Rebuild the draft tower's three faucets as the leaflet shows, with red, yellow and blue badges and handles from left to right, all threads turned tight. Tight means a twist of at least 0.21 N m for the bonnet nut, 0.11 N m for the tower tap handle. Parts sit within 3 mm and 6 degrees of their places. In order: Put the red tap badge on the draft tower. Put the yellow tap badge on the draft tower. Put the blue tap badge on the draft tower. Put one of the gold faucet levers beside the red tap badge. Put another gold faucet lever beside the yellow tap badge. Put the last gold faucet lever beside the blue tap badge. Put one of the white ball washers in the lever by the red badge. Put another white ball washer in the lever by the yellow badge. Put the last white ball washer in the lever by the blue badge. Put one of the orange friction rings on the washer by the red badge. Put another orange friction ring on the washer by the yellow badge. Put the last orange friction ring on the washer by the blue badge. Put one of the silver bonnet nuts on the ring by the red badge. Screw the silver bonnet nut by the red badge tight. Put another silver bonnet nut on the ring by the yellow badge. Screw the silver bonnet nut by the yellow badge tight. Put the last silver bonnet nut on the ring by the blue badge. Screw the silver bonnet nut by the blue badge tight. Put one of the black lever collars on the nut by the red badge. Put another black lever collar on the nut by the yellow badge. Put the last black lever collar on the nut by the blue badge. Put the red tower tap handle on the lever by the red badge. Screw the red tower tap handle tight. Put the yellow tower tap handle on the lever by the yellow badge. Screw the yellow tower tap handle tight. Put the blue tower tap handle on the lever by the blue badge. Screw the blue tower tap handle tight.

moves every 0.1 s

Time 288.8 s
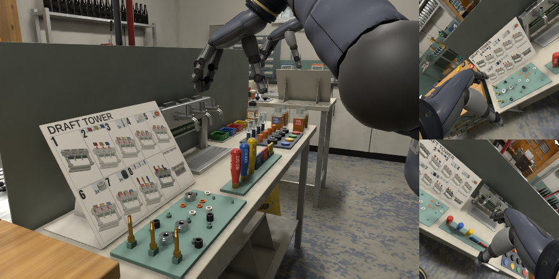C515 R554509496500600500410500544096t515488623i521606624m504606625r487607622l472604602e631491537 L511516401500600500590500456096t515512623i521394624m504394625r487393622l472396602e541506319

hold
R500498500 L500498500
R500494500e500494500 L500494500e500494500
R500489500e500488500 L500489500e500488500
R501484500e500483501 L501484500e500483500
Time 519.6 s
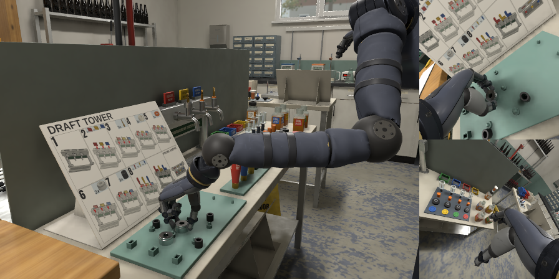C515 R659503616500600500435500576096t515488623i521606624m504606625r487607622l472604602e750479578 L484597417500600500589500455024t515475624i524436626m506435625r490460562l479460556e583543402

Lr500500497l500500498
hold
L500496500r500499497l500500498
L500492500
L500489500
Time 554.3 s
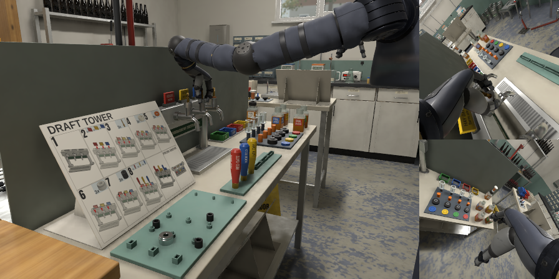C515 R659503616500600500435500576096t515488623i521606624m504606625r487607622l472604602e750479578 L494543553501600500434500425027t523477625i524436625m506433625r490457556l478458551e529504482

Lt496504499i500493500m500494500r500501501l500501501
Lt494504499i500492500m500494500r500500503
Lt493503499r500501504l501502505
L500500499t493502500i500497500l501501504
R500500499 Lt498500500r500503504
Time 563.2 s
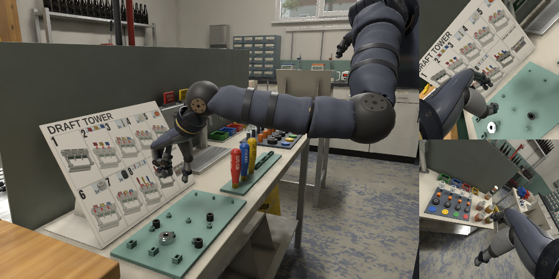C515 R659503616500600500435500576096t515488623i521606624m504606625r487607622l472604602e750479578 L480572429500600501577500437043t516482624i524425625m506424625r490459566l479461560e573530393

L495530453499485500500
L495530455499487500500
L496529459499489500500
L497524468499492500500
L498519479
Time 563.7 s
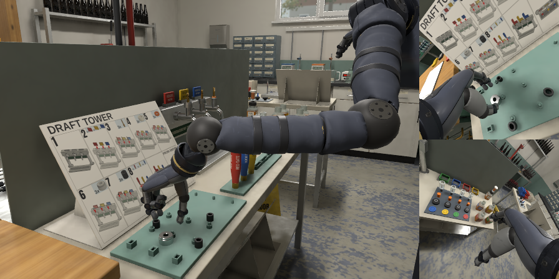C515 R659503616500600500435500576096t515488623i521606624m504606625r487607622l472604602e750479578 L478587407501600500589499455043t516482624i524425625m506424625r490459566l479461560e576533394

L499511490
L499505497
L500501499
hold
hold
Le500503503
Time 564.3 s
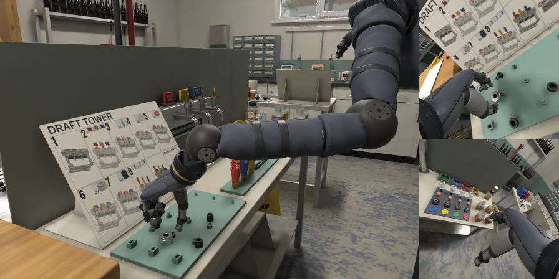C515 R659503616500600500435500576096t515488623i521606624m504606625r487607622l472604602e750479578 L477590404500600500590499456043t516482624i524425625m506424625r490459566l479461560e576534395

Le500509509
Le500513514
hold
hold
hold
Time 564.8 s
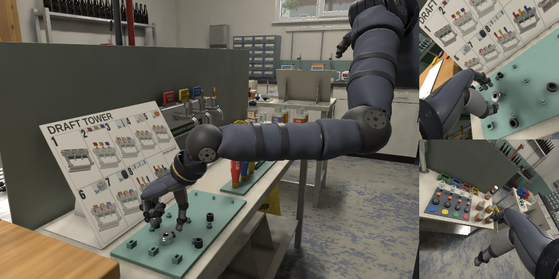C515 R659503616500600500435500576096t515488623i521606624m504606625r487607622l472604602e750479578 L477590404501600500590499456043t516482624i524425625m506424625r490459566l479461560e576537399

L498505500
L497511501501500501500
L497514501
L499514500
L499511500
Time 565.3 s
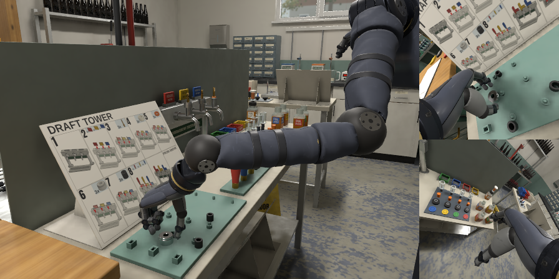C515 R659503616500600500435500576096t515488623i521606624m504606625r487607622l472604602e750479578 L476595404500600500590500456043t516482624i524425625m506424625r490459566l479461560e574538401

L500508500
hold
hold
Lt499496500i500504500m500503500
Li500505500m500504500
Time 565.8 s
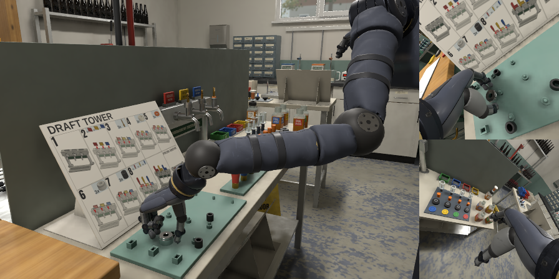C515 R659503616500600500435500576096t515488623i521606624m504606625r487607622l472604602e750479578 L476597404500600500590500456041t515481624i524426625m506425625r490459566l479461560e574539402

Lt500496500i500505500m501504500
Lt500497500i500505500m501504500
Lt500497500i500505500m500504500
Lt500497500i500505500m500504500
Lt500497500i500505500m500504500
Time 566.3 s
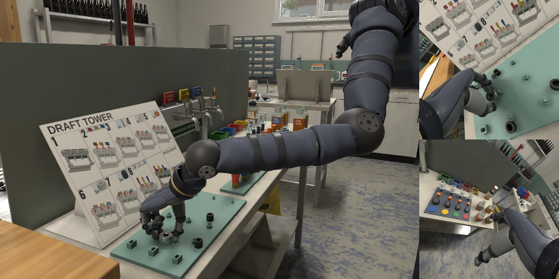C515 R659503616500600500435500576096t515488623i521606624m504606625r487607622l472604602e750479578 L476597404500600500590500456029t515477624i524434626m506432625r490459566l479461560e574539402

Lt500502500i499500500m500504500
Lm500504500
Lt500496500i499503499m500501500
Lt501490499i500506499m500502499r500500498l500500498
Lr500500497
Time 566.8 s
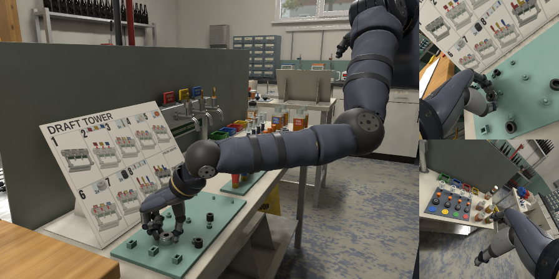C515 R659503616500600500435500576096t515488623i521606624m504606625r487607622l472604602e750479578 L476597404500600500590500456028t515477624i523435625m507435625r490459566l479461560e574539402

Lt500490498i500506499m500503499r500500497l501500497
Lr500500497
Lt501490498i499506498m499504498r500500497l501499498
Lr500500497l500500498
Lr500500497l500500498
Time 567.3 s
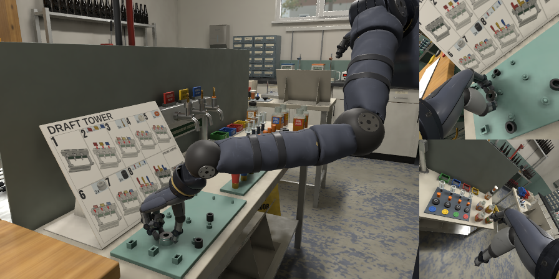C515 R659503616500600500435500576096t515488623i521606624m504606625r487607622l472604602e750479578 L476597404500600500590500456026t515476624i524436625m506435625r490459561l479460556e574539402

hold
L500496500t502489498r500499497l500499498
L500491500l500499498
L500488500t501488497i499506498l500499498
L500487502r499499499
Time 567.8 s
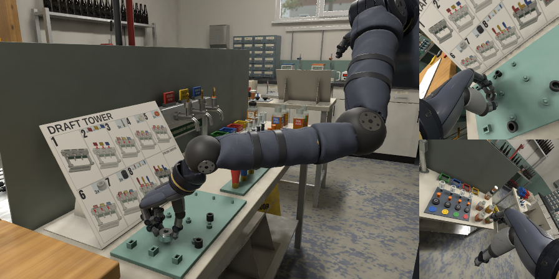C515 R659503616500600500435500576096t515488623i521606624m504606625r487607622l472604602e750479578 L476594404500600500590500456025t516476624i524436625m506435624r490459557l478459552e575538401

L501482507500499500500i499507498l500499499
L502476515m501504499r500499499
L505470526500497500500r500499499
L506466536500495500500t501487497i498508498m500505498e508506502
L508466543500494499500e504507506
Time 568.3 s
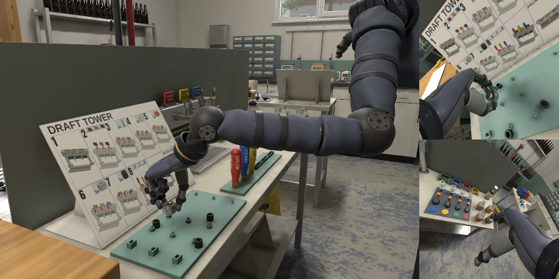C515 R659503616500600500435500576096t515488623i521606624m504606625r487607622l472604602e750479578 L477583412499600500591501459025t515475624i524436625m507435625r490457556l478458551e578539399

L508468547500493499500
L507469548500492500500
L507471548501491500500
L508472549501491499500
L508473550500491499500
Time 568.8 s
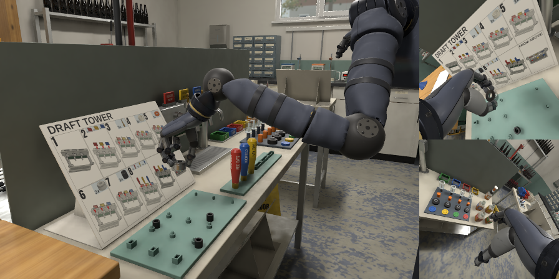C515 R659503616500600500435500576096t515488623i521606624m504606625r487607622l472604602e750479578 L482565440500600500597500474025t515475624i524436625m506435624r490457556l478458551e575542405

L508473550500490500500
L508474550500490500500
L508475550500490500500
L508475551500489500500
L509476551501489500500
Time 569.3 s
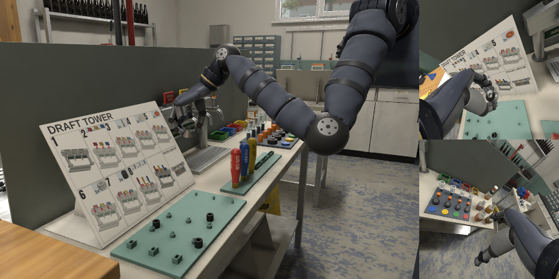C515 R659503616500600500435500576096t515488623i521606624m504606625r487607622l472604602e750479578 L487551467499600500600501493025t515475624i524436625m506435624r490457556l478458551e562543418

L509477552501489499500
L509478552500489499500
L508479550500489500500
L506484539500492500500
L505489528500495500500
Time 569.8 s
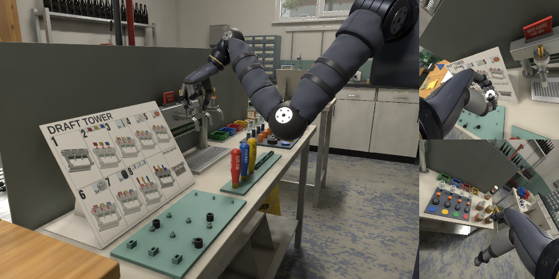C515 R659503616500600500435500576096t515488623i521606624m504606625r487607622l472604602e750479578 L491540491499600500599501512025t515475624i524436625m506435624r490457556l478458551e548541441

L503490524501497500500e480483508
L503492522501497500500e463458481
L503493519500495499500e458446476
L505492523500494499500i499509497m500504499e462444492
L506489532501494499500e467445509
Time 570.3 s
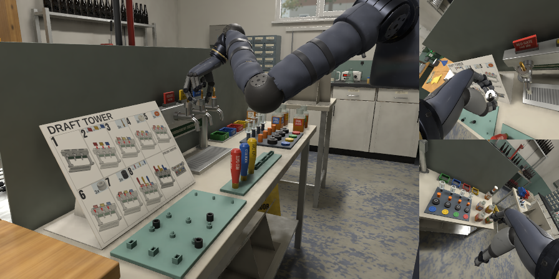C515 R659503616500600500435500576096t515488623i521606624m504606625r487607622l472604602e750479578 L493536504499600499598501520025t515475624i524436625m506435624r490457556l478458551e531521439

L506488537501493499500e472447521
L507488541501492499500e477449532
L508487544501491499500e483453541
L508486548501491499500e490458550
L509486552500491500500e498464557
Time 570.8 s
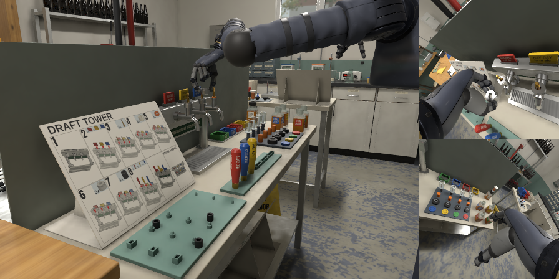C515 R659503616500600500435500576096t515488623i521606624m504606625r487607622l472604602e750479578 L497529528500600500593500536025t515475624i524436625m506435625r490457556l478458551e521496458

L509487555500491500500e505468560
L510489556500492500500e512471561
Re500501500 L510492556500493500500e518472559
L510495555501493500500e524475560
Re500502500 L509499552501494501500e531486557
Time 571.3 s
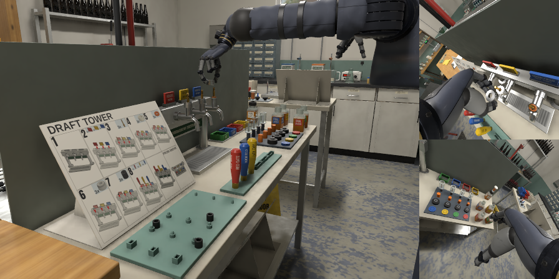C515 R659503616500600500435500576096t515488623i521606624m504606625r487607622l472604602e750479578 L502524557500600499587500550025t515475624i524436625m506435625r490457556l478458551e528480490

L508503549501495501500e535495555
L507507539
L505506527500499500500
L502505514
hold
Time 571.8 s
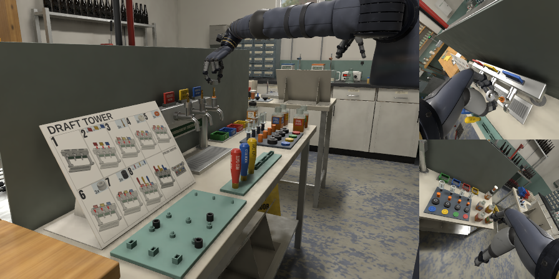C515 R659503616500600500435500576096t515488623i521606624m504606625r487607622l472604602e750479578 L505526575500600499584500554025t515475624i524436625m506435625r490457556l478458551e544479511

hold
L499500499
hold
hold
L501502501
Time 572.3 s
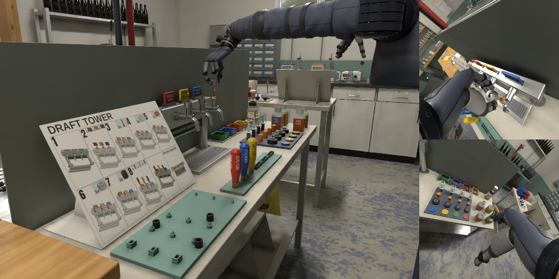C515 R659503616500600500435500576096t515488623i521606624m504606625r487607622l472604602e750479578 L505527576500600500584500554025t515475624i524436625m506435625r490457556l478458551e544479511

L501506500
L500508500
L500507500
L500508500
L500510500
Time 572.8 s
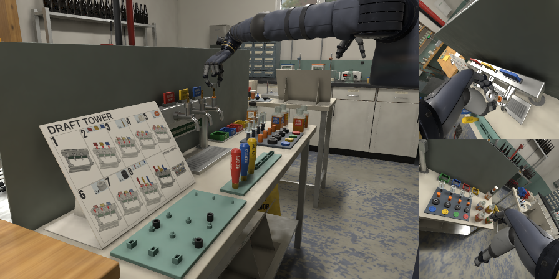C515 R659503616500600500435500576096t515488623i521606624m504606625r487607622l472604602e750479578 L505530576500600500584500554025t515475624i524436625m506435625r490457556l478458551e544481511

L500513499
L500516499
L500517499
L500516500
L500513500
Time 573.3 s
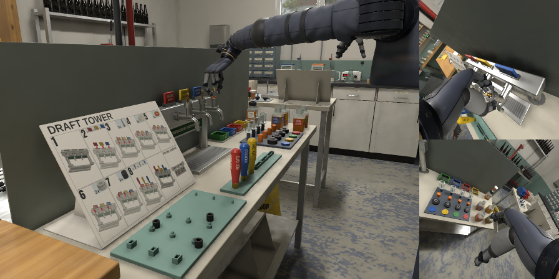C515 R659503616500600500435500576096t515488623i521606624m504606625r487607622l472604602e750479578 L505539576500600500584500554025t515475624i524436625m506435625r490457556l478458551e545486511

L500509500
L500504500
hold
hold
L501501501500513500500
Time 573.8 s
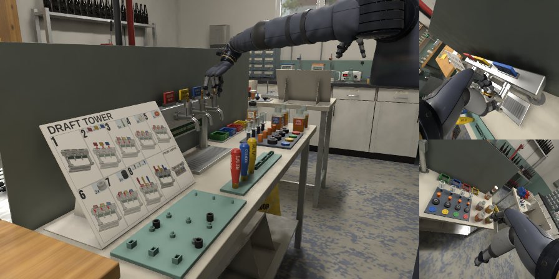C515 R659503616500600500435500576096t515488623i521606624m504606625r487607622l472604602e750479578 L505541576500600500584500554025t515475624i524436625m506435625r490457556l478458551e545487511

L501501501500528500500t501484495i498510497m501506498e472498470
L500501500501541500500t501484496
L500501500501548500500
L500501500500552500500t502484496e470496452
L500501501500553499500
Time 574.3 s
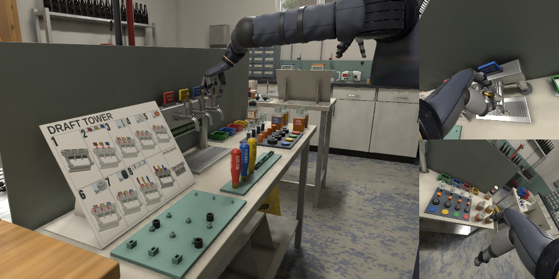C515 R659503616500600500435500576096t515488623i521606624m504606625r487607622l472604602e750479578 L505541576499600500599501483024t514475624i524437625m507434625r490457556l478458551e529486491

L501501501500552499500
L501501500500551500500e486500465
L500501500501548500500
L500501500501543500500e494499481
L500501501500540500500
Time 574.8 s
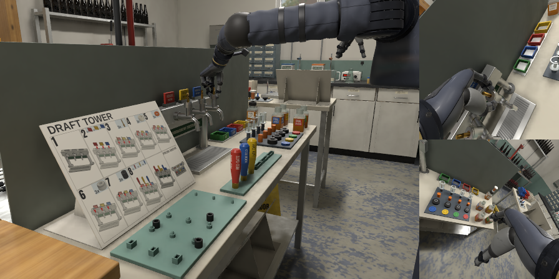C515 R659503616500600500435500576096t515488623i521606624m504606625r487607622l472604602e750478578 L506541576500600500548501412024t515475624i524437625m507434625r490457556l478458551e522486474

L500501501500539500500
L500501501500538499500
L500501500500536500500
L500501500501535500500m500505499
L501501501501526500500t501492498i499504499m500502499
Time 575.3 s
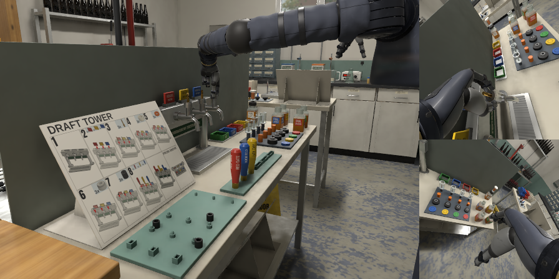C515 R659503616500600500435500576096t515488623i521606624m504606625r487607622l472604602e750478578 L506541576500600501483501402024t516475624i524437625m507435625r490457556l478458551e524490478

L501501501500513500500t499500500i500499500m500499500
L500501501499501500500t499501500i500498500m500498500
L500501500499493500500t499502500i500497500m500497500
L500501500500482500500t500503500i500496500m500496500e493493488
L499500500500471500500t500504500i500493500m500494500r500501502l500501502
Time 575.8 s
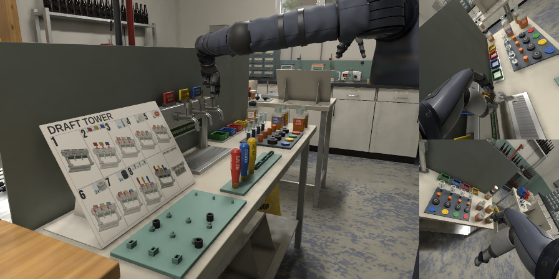C515 R659503616500600500435500576096t515488623i521606624m504606625r487607622l472604602e750479578 L506542577500600500484501401032t515480624i524434625m507432625r490457556l478458551e524490478

L500500499500465500500i500494500r500501504
L500499500500463500500t500499500i500496500r500503505l501502505
L500500500500463500500i500498500m499498500r500501506l500501504e500501498
L500500501500463500500l500500503e503515504
L500501500500457500500r500499503l500500502e506519512
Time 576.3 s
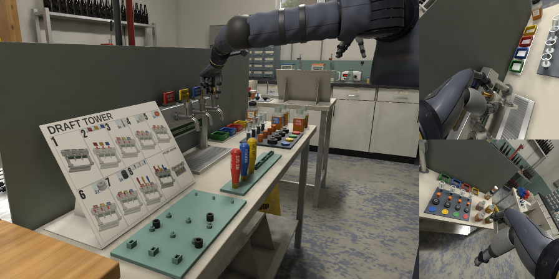C515 R659503616500600500435500576096t515488623i521606624m504606625r487607622l472604602e750478578 L506541576500600500542500409038t515480624i524427625m506427625r490460563l478460556e523488474

L499501500500450500500r500500502
L499500500500446500500r500500502l501500501
L500500500499444500500t500498500m500501500l501501502e518498542
L501500500499444500500t500495500i500504500m500504500r500500501
L500500500499444500500
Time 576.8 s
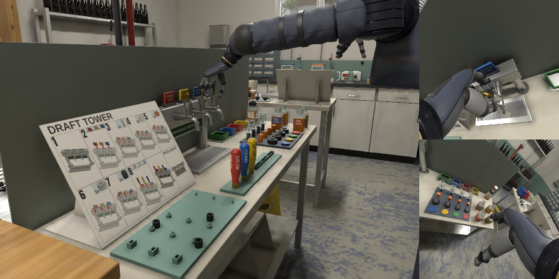C515 R659503616500600500435500576096t515488623i521606624m504606625r487607622l472604602e750479578 L505541576500600501599500490035t515478624i524428625m506428625r490460566l479461559e530491492

L500501499499448500500t500496500i500504500m500504500
L501501498498455500500t500501500i500504500m500504500
L501500498498469500500t500501500m500504501
L501500499499486500500i500504501m500504501
L501501499500505500500i500504500m500499500
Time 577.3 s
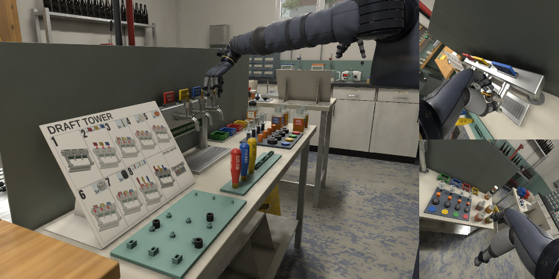C515 R659503616500600500435500576096t515488623i521606624m504606625r487607622l472604602e750479578 L505541576499600500584501554029t515477624i524434625m506432626r490460566l479461559e545491511

L501501499500522499500i500505500e478502477
L500501500500537499500t500496499i500502499m500504498
L500500500500547500500t501491498i499505498m500507498r500500498l500500499
L501500500500551500500t501485497i499507498m500509498r500500497l500500497e468498451
L501500500500552499500t500483496i499508498m500509498r500500497l501500497
